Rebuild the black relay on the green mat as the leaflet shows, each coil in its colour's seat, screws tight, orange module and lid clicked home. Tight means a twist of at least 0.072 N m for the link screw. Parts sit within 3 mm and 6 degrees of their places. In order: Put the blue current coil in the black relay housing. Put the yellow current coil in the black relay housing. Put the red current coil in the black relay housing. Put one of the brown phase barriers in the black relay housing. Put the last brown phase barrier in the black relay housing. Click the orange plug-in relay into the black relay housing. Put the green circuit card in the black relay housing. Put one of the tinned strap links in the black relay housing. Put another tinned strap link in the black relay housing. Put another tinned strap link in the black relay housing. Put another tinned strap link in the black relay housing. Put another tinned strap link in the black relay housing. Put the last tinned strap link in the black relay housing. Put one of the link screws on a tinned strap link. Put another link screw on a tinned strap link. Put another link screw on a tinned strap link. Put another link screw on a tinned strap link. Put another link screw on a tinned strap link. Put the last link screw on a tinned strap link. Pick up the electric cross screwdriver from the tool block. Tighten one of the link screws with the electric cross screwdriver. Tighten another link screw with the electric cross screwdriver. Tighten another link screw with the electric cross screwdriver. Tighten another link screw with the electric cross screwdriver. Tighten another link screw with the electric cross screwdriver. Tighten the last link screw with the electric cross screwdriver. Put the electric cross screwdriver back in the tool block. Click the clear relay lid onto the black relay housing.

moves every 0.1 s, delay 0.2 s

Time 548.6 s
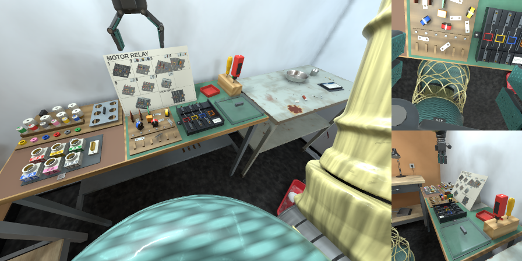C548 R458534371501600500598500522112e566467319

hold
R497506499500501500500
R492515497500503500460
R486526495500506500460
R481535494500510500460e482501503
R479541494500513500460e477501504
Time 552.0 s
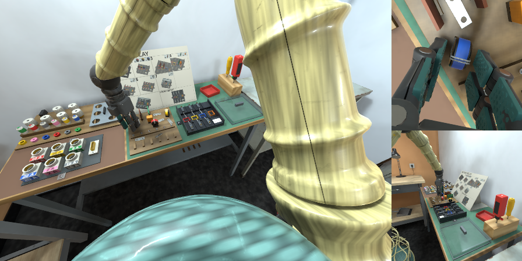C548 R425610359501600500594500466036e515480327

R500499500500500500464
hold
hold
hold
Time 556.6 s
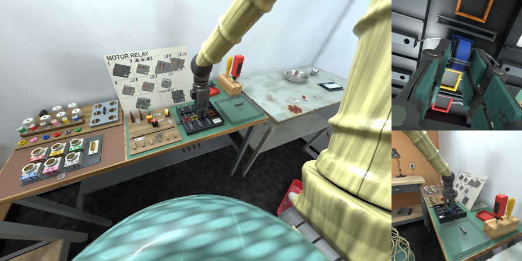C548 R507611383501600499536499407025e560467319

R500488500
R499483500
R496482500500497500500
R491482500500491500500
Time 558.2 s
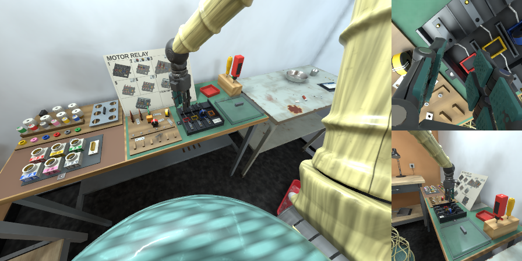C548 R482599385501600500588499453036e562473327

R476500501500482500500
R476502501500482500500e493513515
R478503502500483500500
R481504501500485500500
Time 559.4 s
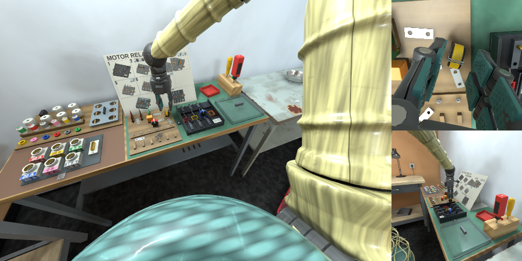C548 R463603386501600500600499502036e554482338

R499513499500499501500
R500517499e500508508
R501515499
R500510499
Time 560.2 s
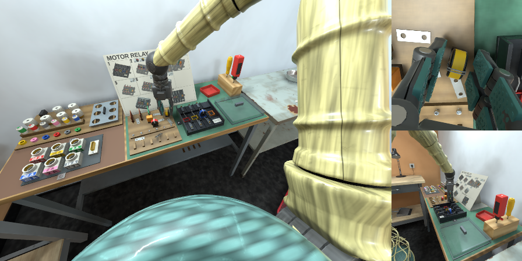C548 R463610386500600500600500503036e553485341

hold
hold
hold
hold
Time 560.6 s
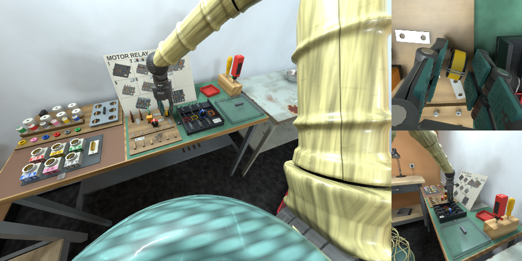C548 R463610386500600500600500503017e553485341

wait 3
R500495500
R500490500500501500500
R503484499500505500500
R506482498500510500500
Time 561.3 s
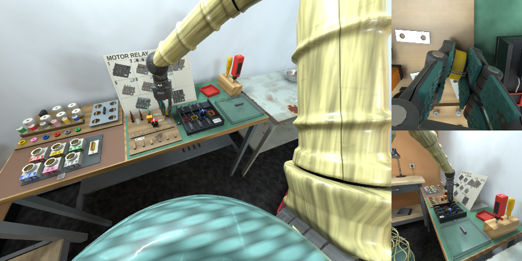C548 R463609386500600500600500503017e553484340

R512484498500515500500e508487487
R516487498500518500500e509487486
R519490497500518499500e508487485
R521493497500518499500e507487484
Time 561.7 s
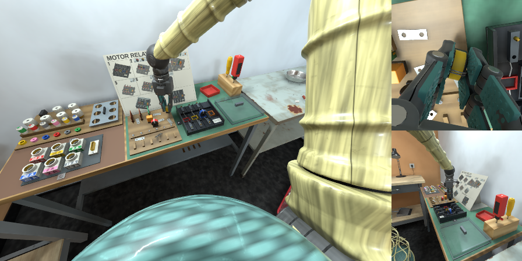C548 R467602385499600500599501485017e556479335

R521495496500519500500
R521497497500519500500
R522498497499518499500
R521499497499518499500
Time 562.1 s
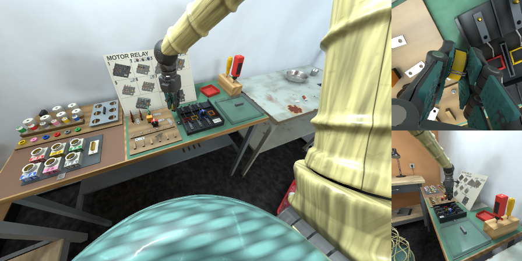C548 R475600384500600500592500462017e559474329

R522500496500519500500e505490487
R522501496500518500500e505491487
R522502497500518500500e503492487
R521503497500519499500e500492487
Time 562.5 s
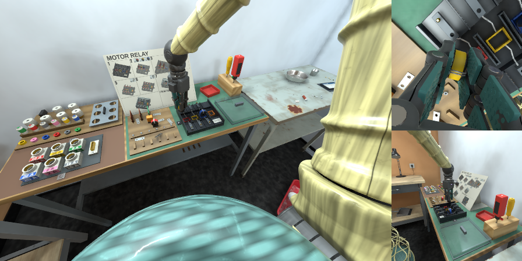C548 R486600382500600500576500435017e561469322

R520504496500519499500
R519507497500518499500
R516509498500516500500
R513511498500513500500
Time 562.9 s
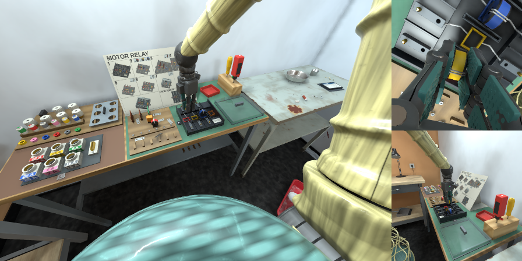C548 R495601381500600500555500416017e560466317

R508511498500510500500
R504510499500507499500
R501507500
R500502500e502501503
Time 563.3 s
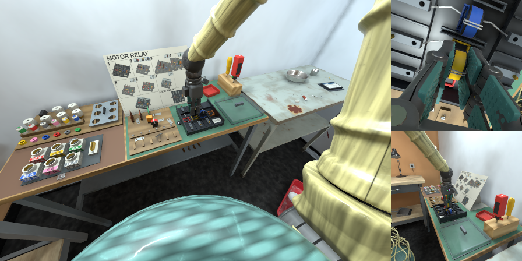C548 R500606380500600500538499408017e557465316

Re505501501
hold
hold
R499501500500500501500
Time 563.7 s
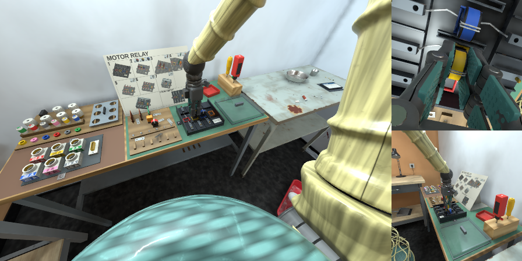C548 R500607380501600500537499407017e557465317

R500503500
R501505500
R500505499
R499505499
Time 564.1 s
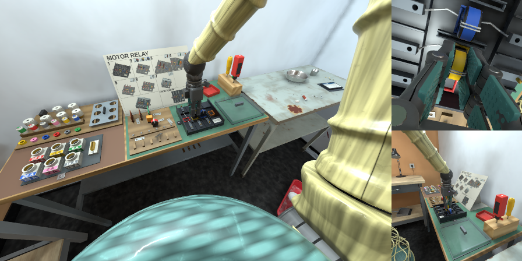C548 R500608380500600499537499407017e558466317

R500504500
R500503500
R500501500
hold
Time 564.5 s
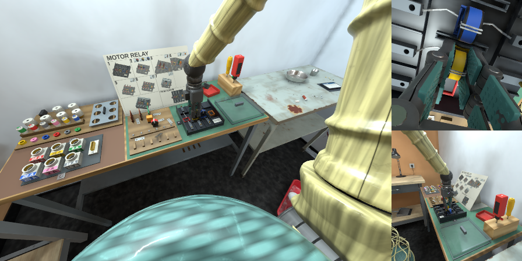C548 R500610380500600500537500407017e557466318

hold
R500501499500500500510
R500501499500500500508
R500500500
hold
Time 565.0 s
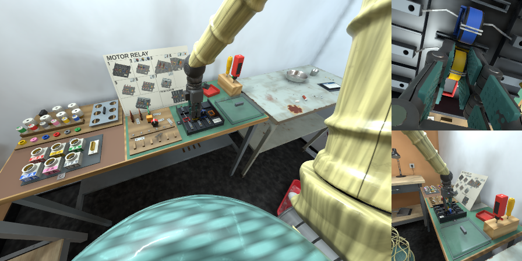C548 R500610380500600500537500407027e557466318

R500497500
R499494500
R499488500
R500484500
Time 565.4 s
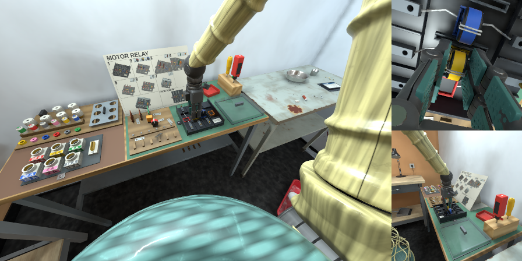C548 R500610380500600500537500407025e557466318

R495481498500501500503
R484480495e497493490
R471482491500501500500e486494492
R459489489500502500500e474496494
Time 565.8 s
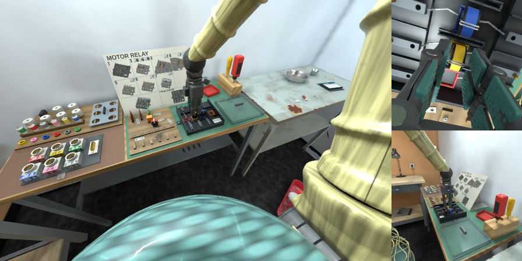C548 R498603380500600500536500407028e557463313

R451496487500502500495e466499497
R449499486500502500500e463501498
R449499485500503500500e464502497
R450499485500503501500
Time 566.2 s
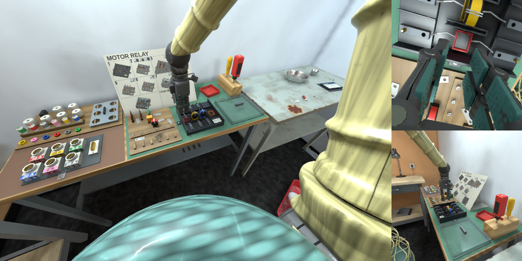C548 R483599376500600500534500406028e548462312

R453501486
R458502489500502501500
R468505491
R481509494e486506505
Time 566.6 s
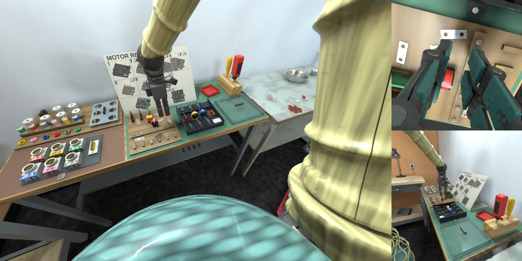C548 R459599369500600500531500405023e528464309

R491509497e495505507
Re499502504
hold
R500499500
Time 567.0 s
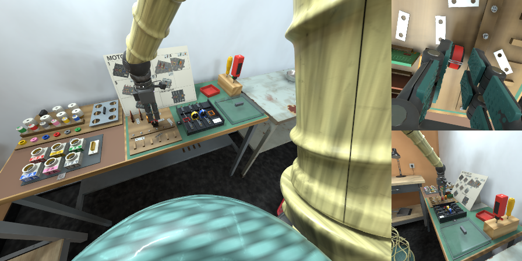C548 R451602366500600500529500404023e524466310

hold
R500505500
R500513499
R500516499
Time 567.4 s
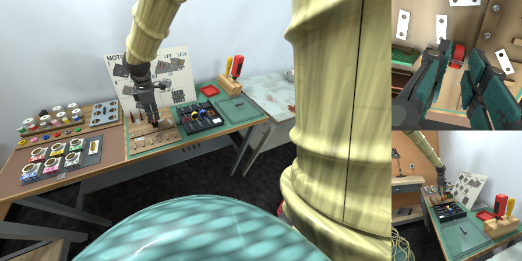C548 R452602367500600500529500404023e524466310

R500514499
R500509499
R500505499
R500503500
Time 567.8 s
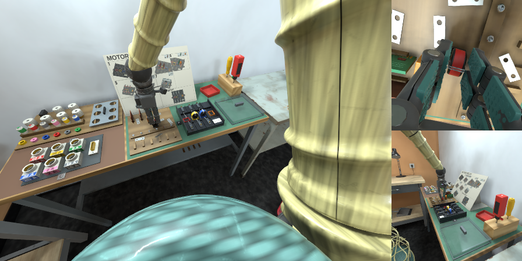C548 R452608366500600500529500404023e521468313

hold
hold
R500500500501500500477
hold
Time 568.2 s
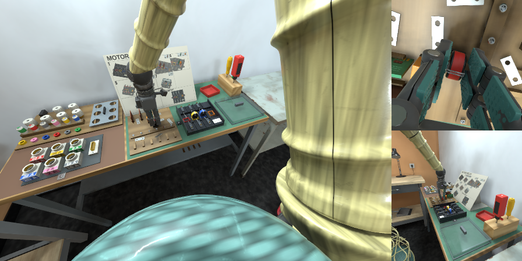C548 R452609366500600500529500404023e520468313

R500500500500500500500
hold
hold
hold
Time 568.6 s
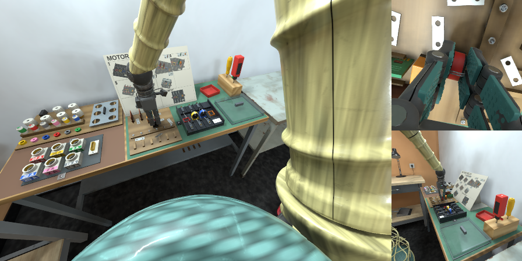C548 R452609366500600501529501404017e520468313

R500495499
R501488500
R504478501500499500500
R509472502e521490493
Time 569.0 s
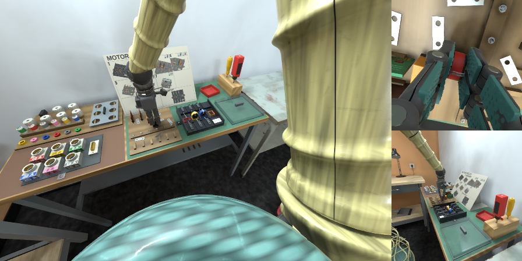C548 R452607366500600501529501404017e521467311

R523472506499498500500e532489494
R538475510e539490495
R547485512499498500500e541492498
R550494513500498499500e538495501
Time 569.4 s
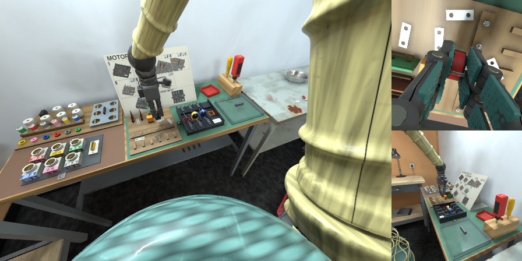C548 R462595369499600500532500405017e534462308

R550504513500498499500e535499505
R547511513500498499500e530502507
R537520510500498499500e519505511
R525525506500498499500e507507512
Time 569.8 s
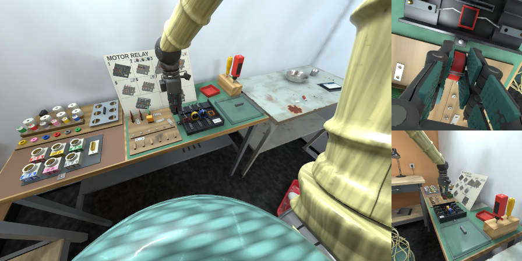C548 R483596375499600500535500406017e550462310

R512523503e498507511
R505516502e495505508
R501508500e496502504
hold
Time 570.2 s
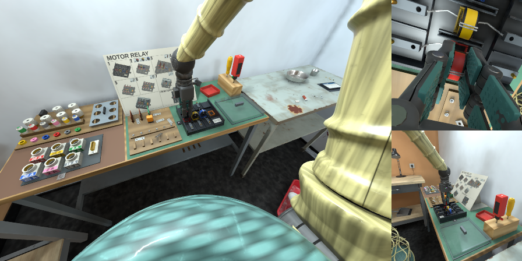C548 R490605376500600499536499407017e552464315

hold
hold
R500501500
R500503500
R499505500
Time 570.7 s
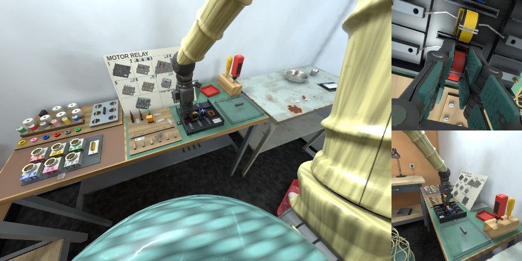C548 R490606376500600500536500407017e551465316

R499505500
R500505499
R501504499
R500503500
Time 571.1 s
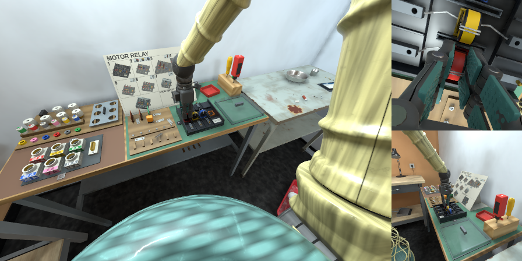C548 R490609376500600500536500407017e550465317

hold
hold
R500500500500500500510
R500500499500500500508
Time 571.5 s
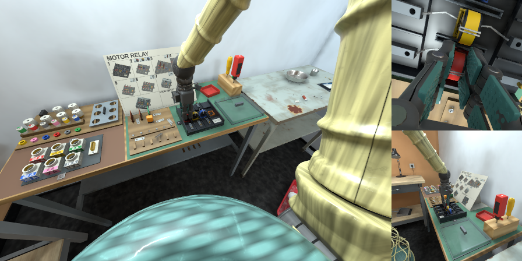C548 R490609376500600500536500407017e550466317

hold
R500500500
R500498500
R500495500
R499490500
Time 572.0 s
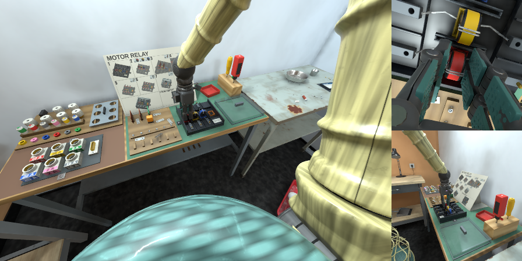C548 R490609376500600500536500407025e550465317

R499486500
R495484500
R486482500e498497494
R472484500500500499540e489499498
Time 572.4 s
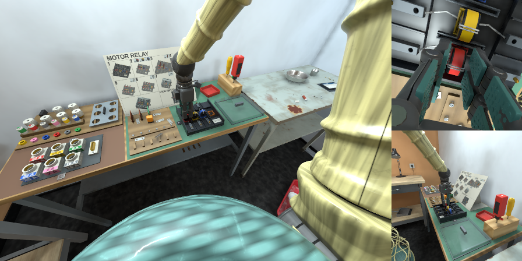C548 R490605376500600500536500407025e551464314

R459489501500500500540
R452495501500499500540
R450499501500499500528
R450500501e466509507
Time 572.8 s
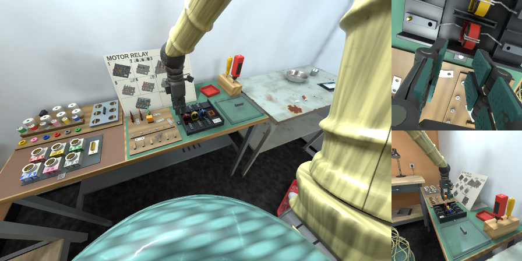C548 R476599377500600500537500407057e542464314

R450500501e468511507
R450501501e467512506
R450500501e467512505
R450500501e467512505
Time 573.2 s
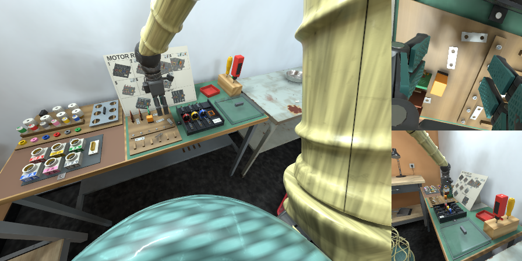C548 R454598377501600500537499407072e526469317

R450500501e467513504
R454502501e470514503
R460504501501500501500e473514503
R471507501e480512503
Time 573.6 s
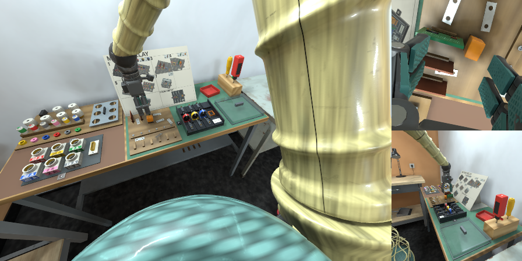C548 R435599378501600500537499407072e515474318

R483509500e487509503
R493508499e494505503
R498503500500500501500e499501502
hold
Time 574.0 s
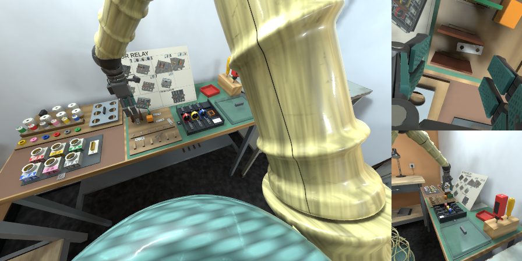C548 R422601378501600500537500407072e505479320

R500500500
hold
R500503501
R500509501500500499500
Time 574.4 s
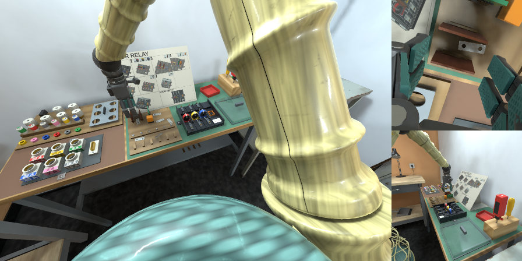C548 R421603378500600500537500407072e505479320

R500513501
R500513501
R501509500
R501506500
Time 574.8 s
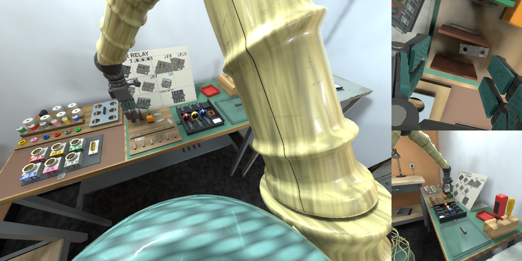C548 R421607378501600500537500407072e503481321

hold
hold
R500500500500501500460
R500500500500501500460
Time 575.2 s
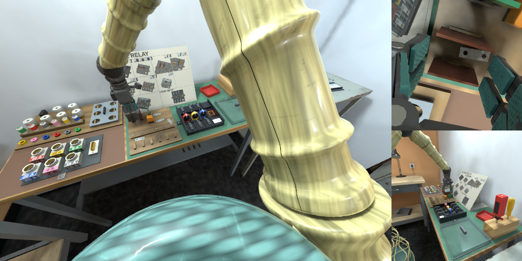C548 R421609378501600500537500407072e502482322

R500500500500500500460
R500500500500500500460
R500500500500500500490
R500500500500500500490
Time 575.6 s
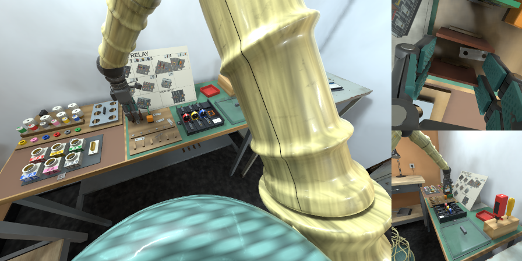C548 R421609379501600500537500407059e502482322

R500500500500500500490
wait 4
R500496499
R500492499
R500487500
R501483500
R505474500
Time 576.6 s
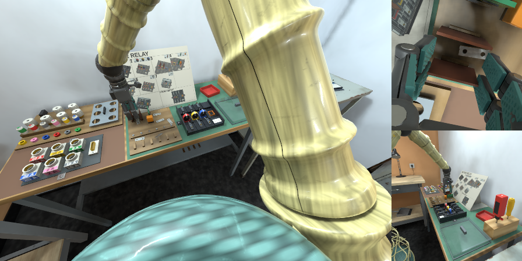C548 R421606378501600500537500407059e503481321

R511465500e519485492
R526463500e531480491
R540468501e539478490
R550476501e542479491
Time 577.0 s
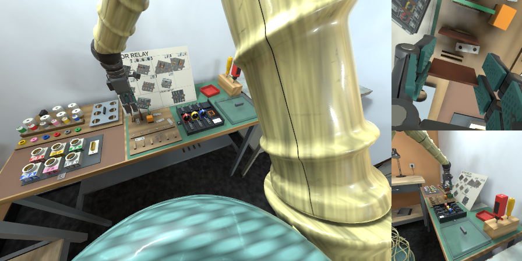C548 R427592379501600501537500407059e511474317

R554484500e543482492
R555491501e542485493
R556496501e541487494
R557499501e541489494
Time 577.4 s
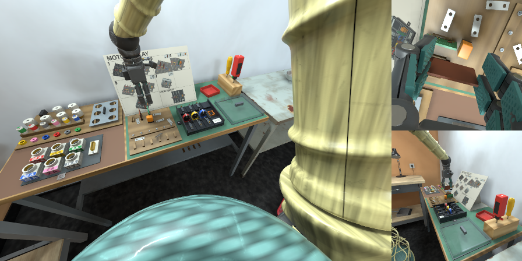C548 R447585379500600500537500407059e525467314

R557502501e540492494
R556506501e538494495
R554510501e535496496
R552518501e531499500
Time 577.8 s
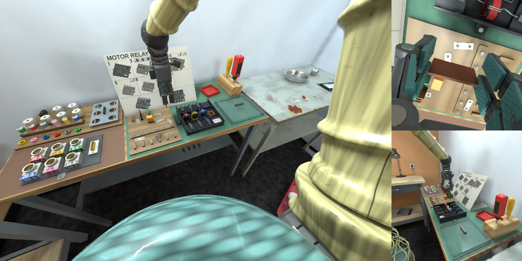C548 R474586379500600500537500407059e548462310

R548525501
R536531501
R523533500
R511528500e499508512
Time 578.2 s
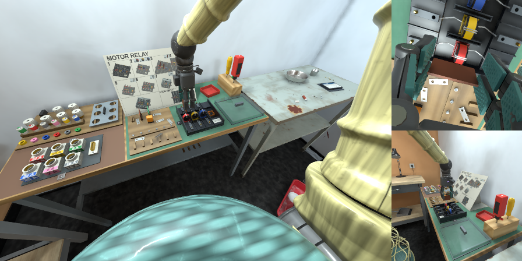C548 R494596380500600500537500407059e559463312

R504520499500500500500e498507511
R501509499
hold
hold
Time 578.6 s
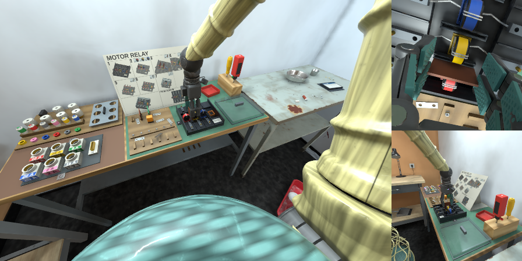C548 R497605379500600499537499407059e558465315

R500500500
R500501500
R500502500
R500504500
R500506500
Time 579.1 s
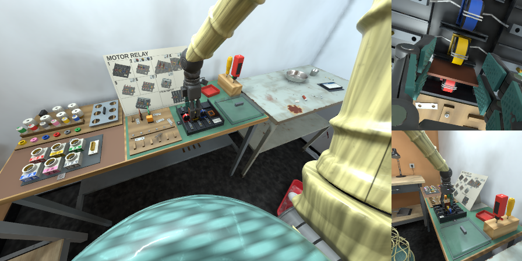C548 R497605380500600500537500407059e558465316

R500507500
R500507500
R500506500
R500504500
